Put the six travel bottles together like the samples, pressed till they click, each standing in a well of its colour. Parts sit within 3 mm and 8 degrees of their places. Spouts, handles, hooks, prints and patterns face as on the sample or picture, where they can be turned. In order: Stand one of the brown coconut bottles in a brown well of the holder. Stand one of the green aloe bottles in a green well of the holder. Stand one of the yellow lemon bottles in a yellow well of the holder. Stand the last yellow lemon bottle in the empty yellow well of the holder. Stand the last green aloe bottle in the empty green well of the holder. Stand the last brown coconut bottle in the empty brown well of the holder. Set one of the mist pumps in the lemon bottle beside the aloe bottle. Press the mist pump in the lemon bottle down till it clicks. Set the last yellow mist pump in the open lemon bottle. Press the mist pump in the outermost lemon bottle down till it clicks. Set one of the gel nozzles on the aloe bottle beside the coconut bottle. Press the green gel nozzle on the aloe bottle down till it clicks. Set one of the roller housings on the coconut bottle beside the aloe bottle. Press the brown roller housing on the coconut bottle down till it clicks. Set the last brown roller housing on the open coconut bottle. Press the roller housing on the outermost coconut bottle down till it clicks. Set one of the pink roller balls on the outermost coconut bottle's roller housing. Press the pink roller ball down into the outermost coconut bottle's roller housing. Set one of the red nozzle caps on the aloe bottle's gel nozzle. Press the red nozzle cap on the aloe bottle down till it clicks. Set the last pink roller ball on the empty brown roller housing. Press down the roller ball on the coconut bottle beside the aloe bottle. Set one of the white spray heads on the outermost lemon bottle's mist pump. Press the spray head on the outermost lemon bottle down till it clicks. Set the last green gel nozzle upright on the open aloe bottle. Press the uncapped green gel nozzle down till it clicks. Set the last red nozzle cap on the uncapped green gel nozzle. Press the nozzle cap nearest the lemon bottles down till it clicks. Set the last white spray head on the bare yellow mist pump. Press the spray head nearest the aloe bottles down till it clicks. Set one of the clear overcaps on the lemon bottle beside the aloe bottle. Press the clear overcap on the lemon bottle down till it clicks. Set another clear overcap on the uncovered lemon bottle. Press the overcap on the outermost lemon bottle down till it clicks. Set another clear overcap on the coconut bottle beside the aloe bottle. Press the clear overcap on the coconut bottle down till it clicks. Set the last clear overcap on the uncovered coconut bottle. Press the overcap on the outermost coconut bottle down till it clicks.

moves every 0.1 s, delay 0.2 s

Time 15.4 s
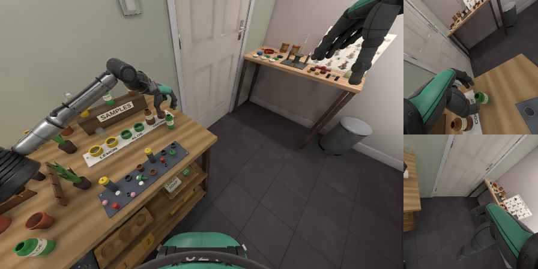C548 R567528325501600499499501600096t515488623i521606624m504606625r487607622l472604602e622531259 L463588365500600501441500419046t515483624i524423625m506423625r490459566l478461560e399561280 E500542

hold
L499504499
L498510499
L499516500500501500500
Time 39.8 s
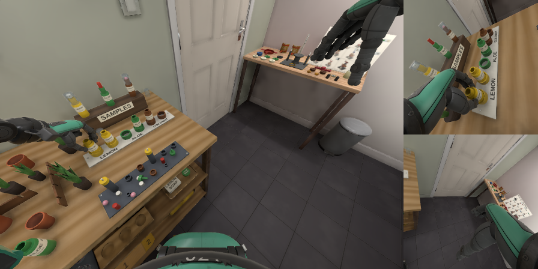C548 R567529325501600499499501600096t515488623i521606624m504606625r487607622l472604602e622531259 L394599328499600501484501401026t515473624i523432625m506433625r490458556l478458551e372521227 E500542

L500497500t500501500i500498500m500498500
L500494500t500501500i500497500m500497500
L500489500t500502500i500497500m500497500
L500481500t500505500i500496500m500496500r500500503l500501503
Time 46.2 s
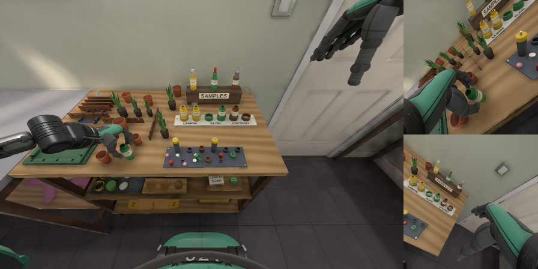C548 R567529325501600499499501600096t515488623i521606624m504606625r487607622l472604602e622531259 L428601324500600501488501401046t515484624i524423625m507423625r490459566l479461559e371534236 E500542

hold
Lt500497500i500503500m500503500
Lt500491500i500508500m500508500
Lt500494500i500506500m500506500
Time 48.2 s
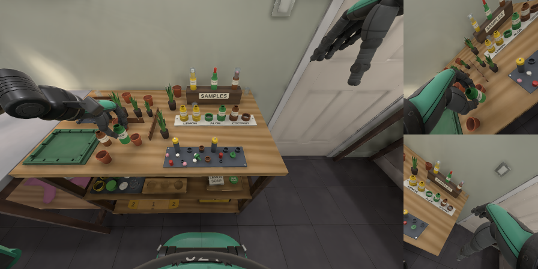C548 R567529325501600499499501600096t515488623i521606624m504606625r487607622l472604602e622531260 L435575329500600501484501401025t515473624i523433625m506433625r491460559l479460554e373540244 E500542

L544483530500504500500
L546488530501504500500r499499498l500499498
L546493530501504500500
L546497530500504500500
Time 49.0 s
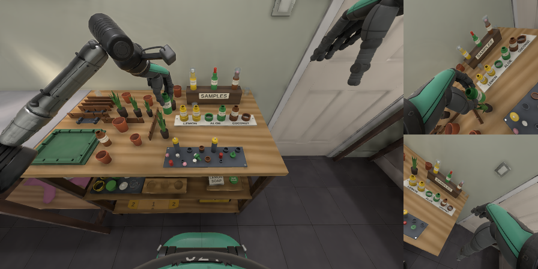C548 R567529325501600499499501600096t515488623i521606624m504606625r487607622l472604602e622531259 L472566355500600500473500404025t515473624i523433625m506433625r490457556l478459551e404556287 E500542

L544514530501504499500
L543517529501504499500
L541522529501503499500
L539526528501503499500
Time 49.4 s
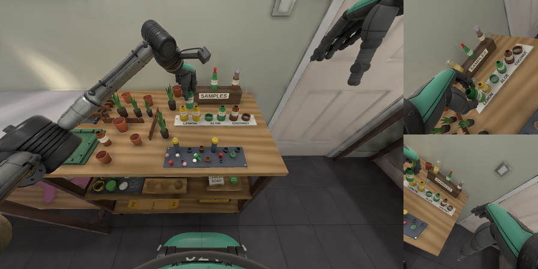C548 R567529325501600499499501600096t515488623i521606624m504606625r487607622l472604602e622531259 L491572368499600499467499406025t515473624i523433625m506433625r490457556l478459551e422556296 E500542

L533532523502504499500
L525534518502504499500e523504502
L515532512501503499500e513506500
L507525506501503499500i499506498m501504499e506507498
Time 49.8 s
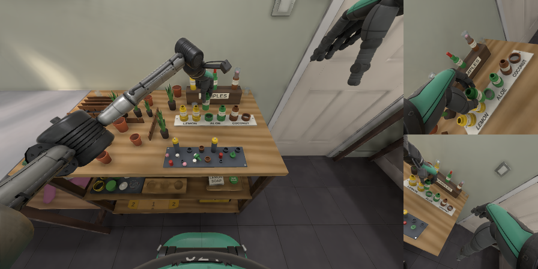C548 R567529325501600499499501600096t515488623i521606624m504606625r487607622l472604602e622531259 L507586379499600500461500408025t515473624i523433625m506433625r490457556l478459551e437556299 E500542

L501516502
hold
hold
hold
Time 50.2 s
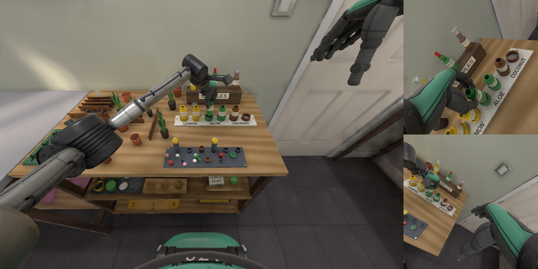C548 R567529325501600499499501600096t515488623i521606624m504606625r487607622l472604602e622531259 L508591380500600501459501409025t514473624i523433625m507433625r490457556l478459551e439558298 E500542

L499503500500499501500
L499507500500497501500
L499511500500498501500
L500513500
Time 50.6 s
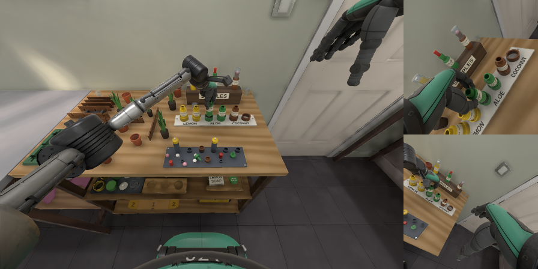C548 R567529325501600499499501600096t515488623i521606624m504606625r487607622l472604602e622531259 L508592380499600501461500408025t514473624i523433625m507433625r490457556l478459551e439559298 E500542

L500512500
L500510499
L500507499
L500505500
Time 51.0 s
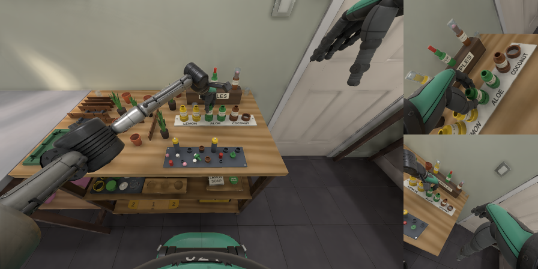C548 R567529325501600499499501600096t515488623i521606624m504606625r487607622l472604602e622531259 L507598380499600501461500408025t514473624i523433625m507433625r490457556l478459551e439561297 E500542

hold
hold
Lt502492498i500504499m500504499
L500500500t501497500i500501500m500501500
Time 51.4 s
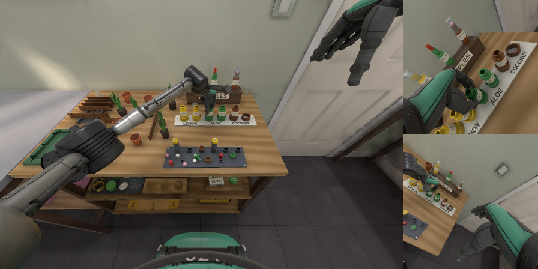C548 R567529325501600499499501600096t515488623i521606624m504606625r487607622l472604602e622531259 L507599380499600501461500408025t514473624i523433625m507433625r490457556l478459551e439561297 E500542

L500499500t500501500i500499500m500499500
L500496500t500501500m500499500
L500486500t500502500i500498500m500498500
L499474499t500502500i500498500m500497500
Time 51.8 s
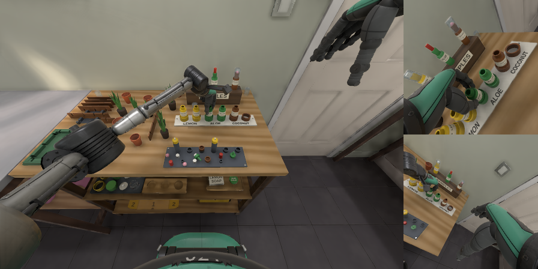C548 R567529325501600499499501600096t515488623i521606624m504606625r487607622l472604602e622531259 L507598380499600501461500408029t515475625i524432625m507432625r490457556l478459551e439561297 E500542

L492463497501503500500t500506500i500494500m500494500r500501501l500501501
L483458494501507499500t500508500i500492500m500492500r500501502l501502503
L469465490501509499500i500494500r500501505l501502505
L458476486502510499500r500501504e456499491
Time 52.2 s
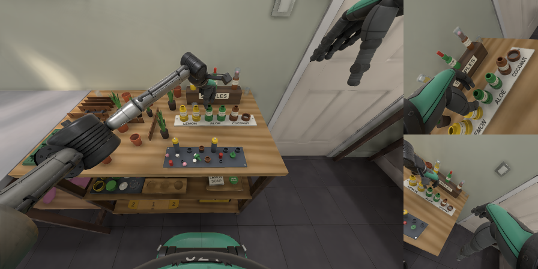C548 R567529325500600499499501600096t515488623i521606624m504606625r487607622l472604602e622531259 L504584379499600502457501410040t514481625i524426625m507425625r490458557l478460552e435557298 E500542

L452486483502510499500r500501506e451502485
L451491482501510498500r500501505l500500502
L450494482501511498500r500501504
L449498482501511498500r500500502l500500502
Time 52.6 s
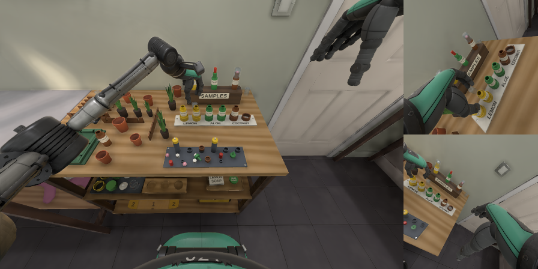C548 R567529325500600499499501600096t515488623i521606624m504606625r487607622l472604602e622531259 L486577372501600505444505417046t514484625i524423625m507422625r490460564l479461557e416558292 E500542

L449500482501510498500
L449502483501510498500l500500502
L449503483501511499500
L449505482501511499500
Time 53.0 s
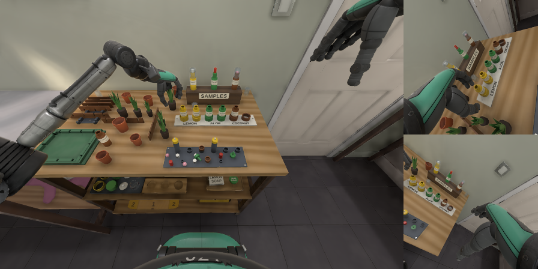C548 R567529325500600499499501600096t515488623i521606624m504606625r487607622l472604602e622531259 L462576363505600508431509428046t514484625i524423625m507422625r490460566l478461559e399559280 E500542

L450505482501510498500
L450506482500510498500
L449507483500510498500
L449508483501510498500
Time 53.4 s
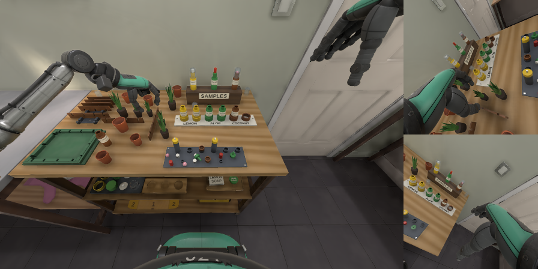C548 R567529325500600499499501600096t515488623i521606624m504606625r487607622l472604602e622531259 L443578357508599509422512438046t514484625i524423625m507422625r490460566l478461560e387558267 E500542

L450509482501510498500e483490475
L450509482500510498500e486490478
L450510483500510498500e490492483
L452511484501511498500e494494487
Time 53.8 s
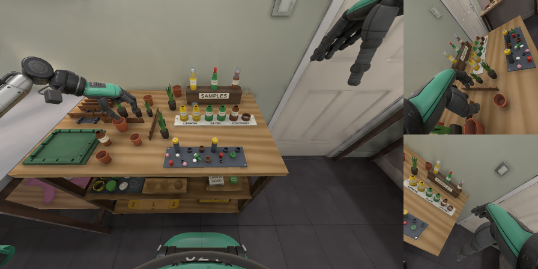C548 R567529325501600499499501600096t515488623i521606624m504606625r487607622l472604602e622531259 L422581349512599509414515451046t514484625i524423625m507422625r490460566l478461560e379554256 E500542

L456512484501511498500
L461512486500510498500
L470512489500510498500
L480510493500510498500
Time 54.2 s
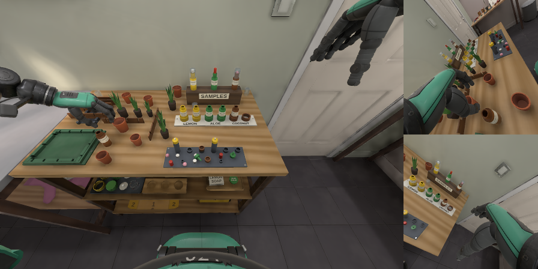C548 R567529325501600499499501600096t515488623i521606624m504606625r487607622l472604602e622531259 L403586342517598508408519465046t514484625i524423625m507422625r490460566l478461560e378553252 E500542

L490506497500507499500
hold
hold
hold
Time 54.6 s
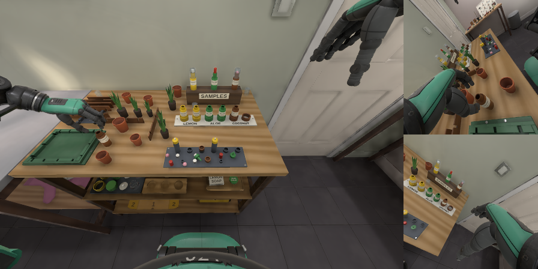C548 R567529325501600499499501600096t515488623i521606624m504606625r487607622l472604602e622531259 L397589340520598507406521474046t514484625i524423625m507422625r490460566l478461560e379555254 E500542

L501504499499499501500
L502510499
L501516500
L500519500
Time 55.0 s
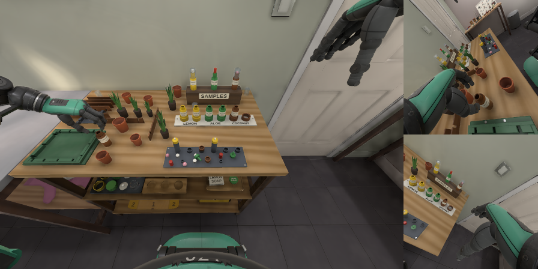C548 R567529325501600499499501600096t515488623i521606624m504606625r487607622l472604602e622531259 L398592340519598506406520473046t514484625i524423625m507422625r490460566l478461560e379555254 E500542

L500518500
L500514499
L500510499
L500506500
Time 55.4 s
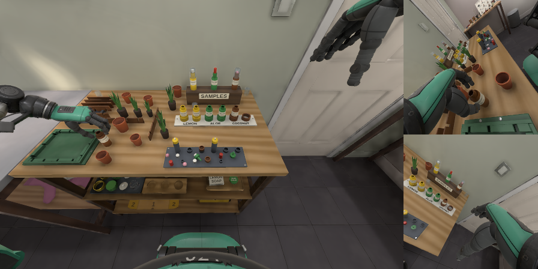C548 R567529325501600499499501600096t515488623i521606624m504606625r487607622l472604602e622531259 L398598340519598506406520473046t514484625i524423625m507422625r490460566l478461560e380557253 E500542

L500503500
L500501500
hold
hold
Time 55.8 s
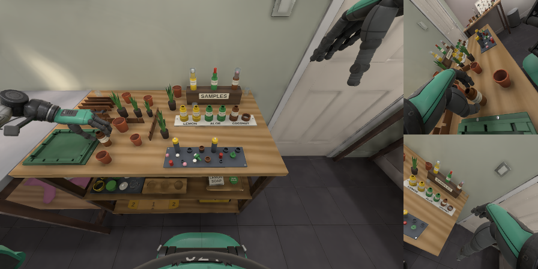C548 R567529325501600499499501600096t515488623i521606624m504606625r487607622l472604602e622531259 L398600340519598506406520473046t514484625i524423625m507422625r490460566l478461560e380558253 E500542

Lt501496500i500502500m500503500
Lt501491500i500508500m500509500
Lt500491500i500509501m500509500
Lt500495499i500502500m499502499l501500499
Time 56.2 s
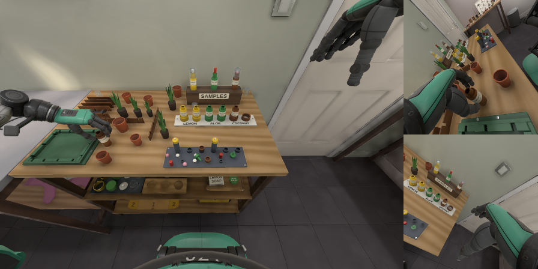C548 R567529325501600499499501600096t515488623i521606624m504606625r487607622l472604602e622531259 L398600340519598506406520473039t515480625i524426625m507426626r490460566l478461560e380558254 E500542

Lt500499500i500501500m500502500l501500500
Lt500498500i500502500m500502500
Lt500496499i500505499
Lt501491498i499506499m500504499r500500497l500500498
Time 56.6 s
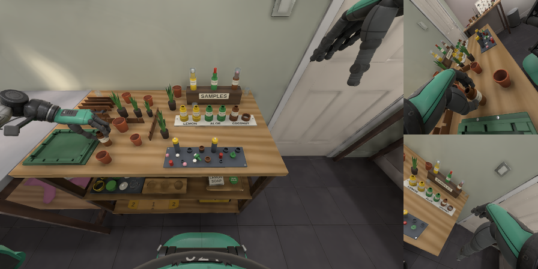C548 R567529325501600499499501600096t515488623i521606624m504606625r487607622l472604602e622531259 L398600340519598506406520473030t515476625i524431626m507431625r490460566l479461559e380558254 E500542

L500497500t501489497i499506498m500505498
L500486500i499505499r500500497l501500497
L501472500t501490498i499506499m499506498r500500497
L506460501500498500500l501499498
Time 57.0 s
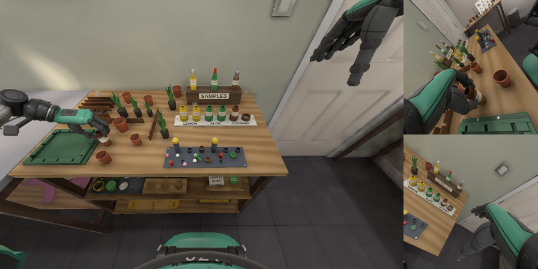C548 R567529325501600499499501600096t515488623i521606624m504606625r487607622l472604602e622531259 L398596340519598506406520473026t515474624i524433625m507432625r490460562l479461557e380557253 E500542

L514455503500496500500r500500497l500500498
L526458507500495500500t501489498i500505499m500504499l500500498e497489501
L537466509500494500500r500500497l500500498e499493504
L544473511500494500500e502498508
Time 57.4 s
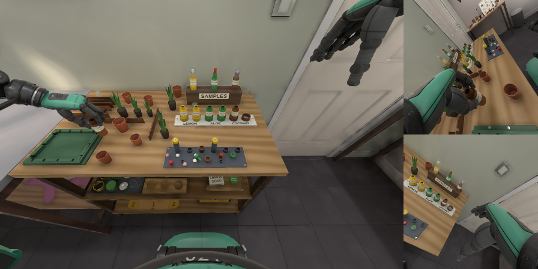C548 R567529325501600499499501600096t515488623i521606624m504606625r487607622l472604602e622531259 L404581342518598507407520469026t515474624i523434625m506433625r491460560l479461554e378553254 E500542

L548478512500494499500t500489497m500505498r499499498l500499498e505502512
L549481513500494499500
L549483512500493500500
L550485512500493500500r500499499l500499499
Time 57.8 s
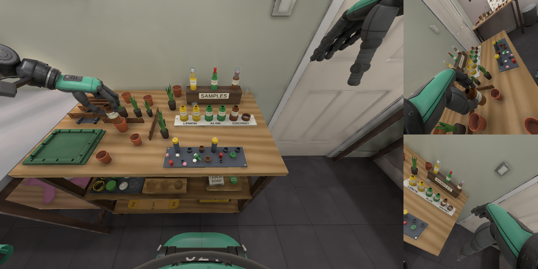C548 R567529325501600499499501600096t515488623i521606624m504606625r487607622l472604602e622531259 L424571347518598508410520460026t515474624i524434625m506432625r490459557l479460552e380553258 E500542

L551486512501494499500
L551488513501494499500
L551490513500493500500r500498499
L551491513500493500500
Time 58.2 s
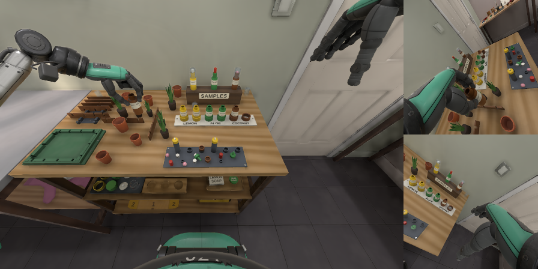C548 R567529325501600499499501600096t515488623i521606624m504606625r487607622l472604602e622531259 L445565352517598510415520452026t515474624i524434625m506432625r490458556l478459551e386555268 E500542

L552492512501494500500
L552494512501494500500
L552495512501493500500e525497525
L551496512500493500500
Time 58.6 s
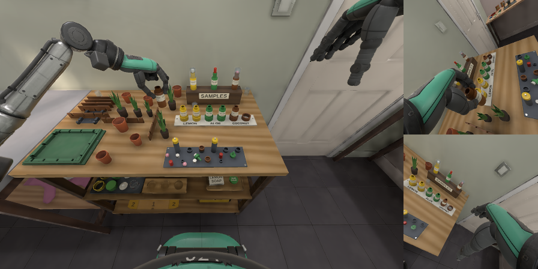C548 R567529325501600499499501600096t515488623i521606624m504606625r487607622l472604602e622531259 L467562358516598511419520444026t515474624i524434625m506432625r490457556l478459551e396556280 E500542

L551497512500494499500
L552499512501494499500
L552500513501493500500
L552502513501493500500
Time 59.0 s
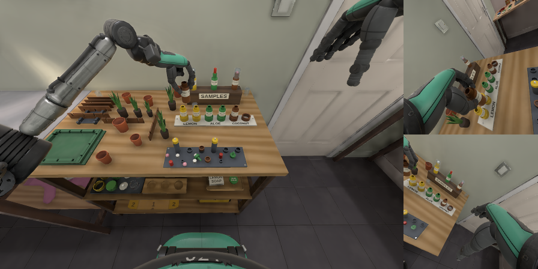C548 R567529325501600499499501600096t515488623i521606624m504606625r487607622l472604602e622531259 L489561363515598513425520437026t515474624i524434625m506432625r490457556l478459551e409555290 E500542

L551503513500494500500
L551506512500494500500
L551507512501493500500
L551510512501493500500
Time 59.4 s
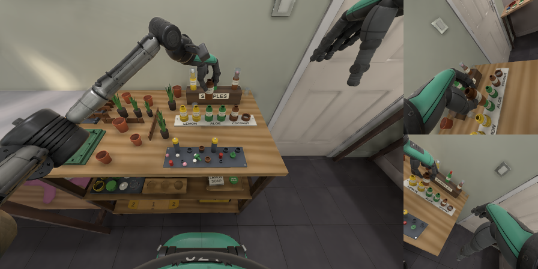C548 R567529325501600499499501600096t515488623i521606624m504606625r487607622l472604602e622531259 L514563370514598514432520429026t515474624i524434625m506432625r490457556l478459551e427553298 E500542

L550513512501493500500
L549517512501493500500e545492504
L547521512500494500500t502490498m500505499e544488502
L544526511500494500500e542484499
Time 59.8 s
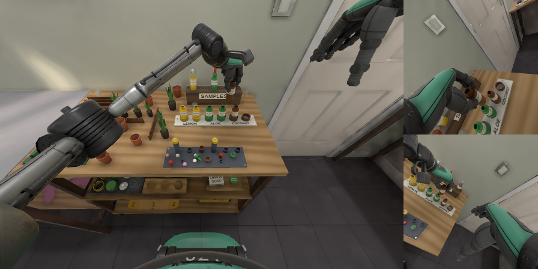C548 R567529325501600499499501600096t515488623i521606624m504606625r487607622l472604602e622531259 L533567374512598516439520423026t515474624i524434625m506432625r490457556l478459551e447550301 E500542

L540531510501493500500e540483496
L531536508501493499500e536487494
L521538506500493499500e531493492
L511533505500493500500e524498492
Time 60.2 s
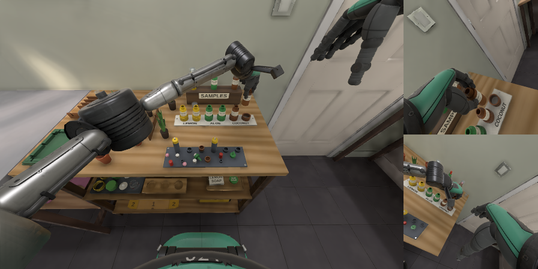C548 R567529325501600499499501600096t515488623i521606624m504606625r487607622l472604602e622531259 L551580378511598517446520418026t515474624i524434625m506433625r490457556l478459551e464543300 E500542

L504527503501493500500e514504495
L501515501
L499505501
L499500500
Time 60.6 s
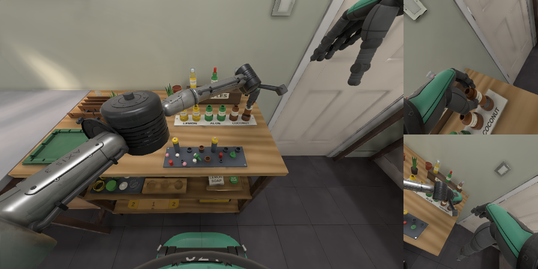C548 R567529325501600499499501600096t515488623i521606624m504606625r487607622l472604602e622531259 L554591380510598518453521414026t516474624i524434625m506433625r490457556l478459551e471543297 E500542

hold
hold
L500501500499500500500
L500503500
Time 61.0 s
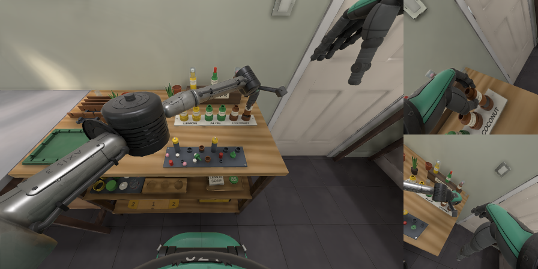C548 R567529325501600499499501600096t515488623i521606624m504606625r487607622l472604602e622531259 L554591380510598518453521414026t516474624i524434625m506433625r490457556l478459551e471543297 E500542

L501503499498500501500
L501503499
L501503499
L500505500
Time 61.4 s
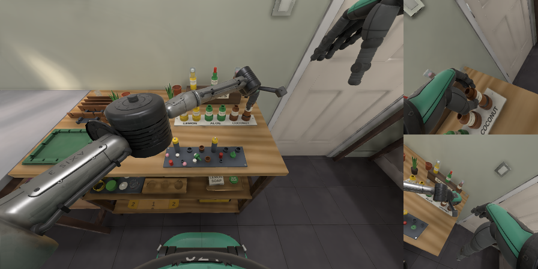C548 R567529325501600499499501600096t515488623i521606624m504606625r487607622l472604602e622531259 L554592380509598516453518414026t516474624i524434625m506433625r490457556l478459551e473543296 E500542

L500508500t500489497i499506498
L500511500
L500510499
L500508499
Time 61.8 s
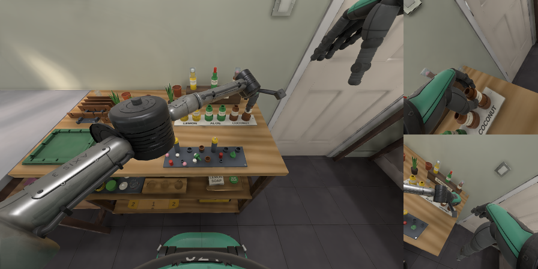C548 R567529325501600499499501600096t515488623i521606624m504606625r487607622l472604602e622531259 L554596380509598516453518414025t515474624i524434625m506433625r490457556l478459551e474545295 E500542

L499506500
L499504500
hold
hold
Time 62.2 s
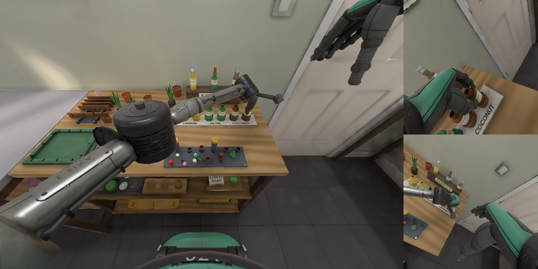C548 R567529325501600499499501600096t515488623i521606624m504606625r487607622l472604602e622531259 L554598380509598516453518414025t515474624i524434625m506433625r490457556l478459551e475546295 E500542

hold
hold
Lt501495499i499502500m500502499
L500499500t500501500i500501500m500501500
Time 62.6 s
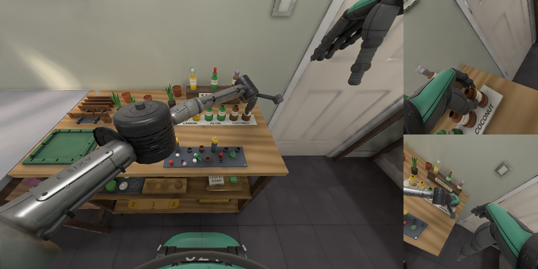C548 R567529325501600499499501600096t515488623i521606624m504606625r487607622l472604602e622531259 L554598380509598516453518414025t515474624i524434625m506433625r490457556l478459551e475546295 E500542

Li500499500m500499500
L500498500t500501500i500499500m500498500
L500495500t500501500i500497500m500497500
L500490500t500502500i500497500m500497500
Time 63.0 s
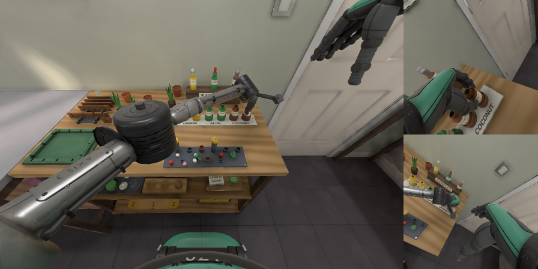C548 R567529325501600499499501600096t515488623i521606624m504606625r487607622l472604602e622531259 L554598380509598516453518414029t515476624i524432625m506431625r490457556l478459551e475546295 E500542

L500483500t500504500i500495500m500496500r500502504l500500502
L500477499i500496500l500501503
L500477499i500497500r500502507l501502506
L500482500
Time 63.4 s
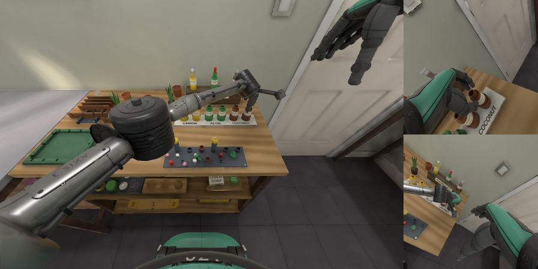C548 R567529325501600499499501600096t515488623i521606624m504606625r487607622l472604602e622531259 L554592380509598516453518414037t514479624i524428625m506427625r490459559l478459553e473544296 E500542

L500490500r500500504l500500503
Lr500500502l500500502
Lr500500502l500500502
hold
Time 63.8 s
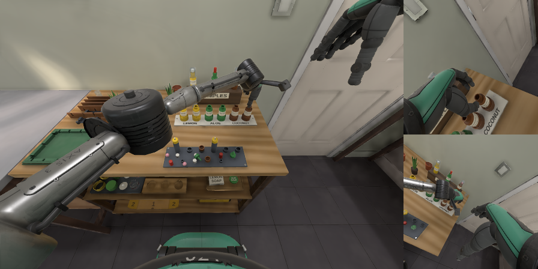C548 R567529325501600499499501600096t515488623i521606624m504606625r487607622l472604602e622531259 L554587379509598516453518414039t514480624i524426625m506426625r490459564l478460558e473542297 E500542

hold
Lt500504501i499495501m500504498
Lt501513502i497484502m499517487
Lt501524501i496478501m499529467
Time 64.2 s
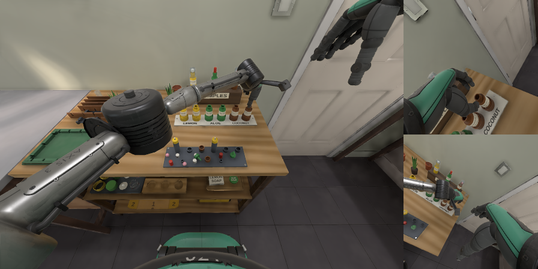C548 R567529325501600499499501600096t515488623i521606624m504606625r487607622l472604602e622531259 L554587380509598516453518414040t514481624i524425626m506427625r490459566l479461559e473542297 E500542

Lt501526498i495475497m500523459
Lt500518496i494484496m501510466
Lm501502486
Lt500504499m500501494
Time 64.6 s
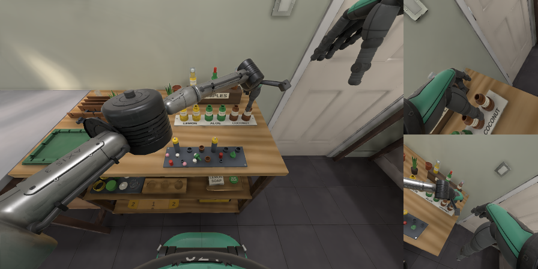C548 R567529325501600499499501600096t515488623i521606624m504606625r487607622l472604602e622531259 L554587380509598516453518414067t515509624i518397625m506456581r490459566l479461559e473542297 E500542

Lm500500497
hold
hold
hold
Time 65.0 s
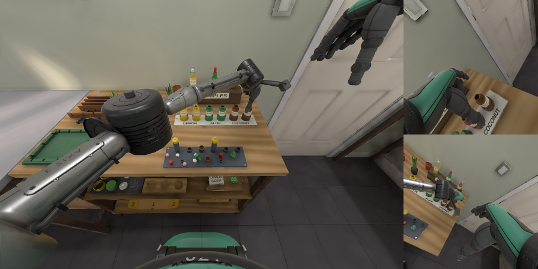C548 R567529325501600499499501600096t515488623i521606624m504606625r487607622l472604602e622531259 L554587380509598516453518414072t515513623i515394623m506456575r490459566l479461559e473542297 E500542

hold
hold
L492495491498499501500t500498501i500508502
L482490481497498501500t500492502i500514502e464494513
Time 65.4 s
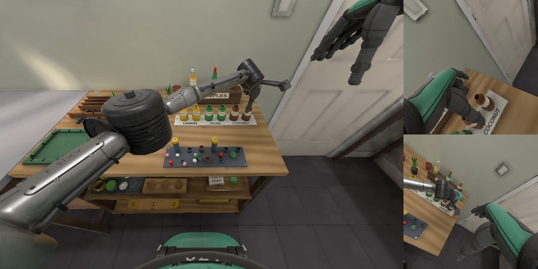C548 R567529325501600499499501600096t515488623i521606624m504606625r487607622l472604602e622531259 L554587380509598516453518414072t515513623i515394623m506456574r490459566l479461559e473542297 E500542

L473490472497498501500t500488501i500517501e450493514
L467493464497498502500t500487501i500513500
L464495460496498502500i500512500
L464496460496498502500i500513500
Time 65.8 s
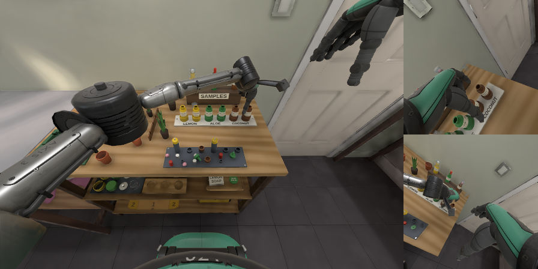C548 R567529325501600499499501600096t515488623i521606624m504606625r487607622l472604602e622531259 L544584368507599513455515412052t515501626i515413625m506456574r490459566l479461559e454540302 E500542

L464498460496498502500t500497498i500512500
L464500460496498502500t500492499i500505500e459498497
L464500460495498502500t500490500i500504500e462497495
L465501460495498503500t499488500e464498493
